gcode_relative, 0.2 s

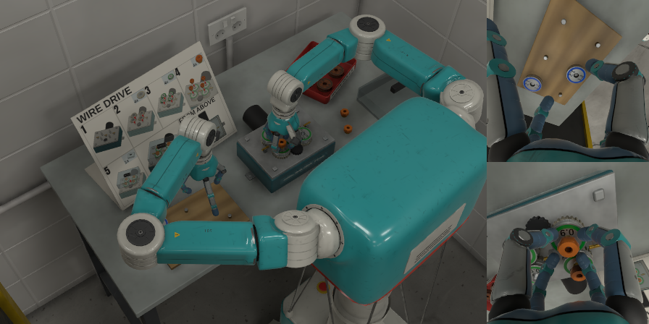R 364 9 119, 0 0 -100, 93 37 0, 36, tips 0 -24 123, 25 0 123, 0 25 123, -25 0 123. L 378 272 149, 1 0 -100, -33 -94 0, 60, tips 0 36 123, 90 0 114, 0 -37 123, -96 0 109. Base. Camera -376 769 1453, 46 -38 -80, -66 -75 -1

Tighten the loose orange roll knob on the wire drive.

T1 G91 G1 X0.0 Y0.0 Z0.0 A-0.3 B-0.3 C24.9 S35.7
